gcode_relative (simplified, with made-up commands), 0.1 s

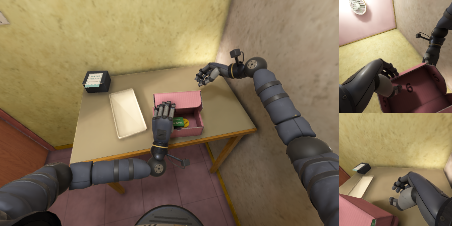R 662 -97 986, -20 70 -68, 96 27 0, 21, tips 15 29 124, 21 65 126, 4 65 125, -13 65 122, -28 68 109. L 511 18 961, 98 -16 -12, -13 -1 -99, 29, tips 15 -26 125, 22 -68 125, 4 -72 126, -13 -71 121, -28 -71 109. Base. Head 3 52. Camera 124 4 1443, 61 4 -79, 6 -100 0

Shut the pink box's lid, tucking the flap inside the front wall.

T1 G91 G1 X-10.2 Y11.6 Z-0.5 A-0.6 B-0.3 C-0.1 S20.1
T1 M100 (index) 1.0 -0.1 -0.8
T2 G91 G1 X-1.1 Y0.6 Z-1.5 A0.0 B0.8 C0.8 S26.0
T2 M100 (ring) -0.1 1.4 0.5
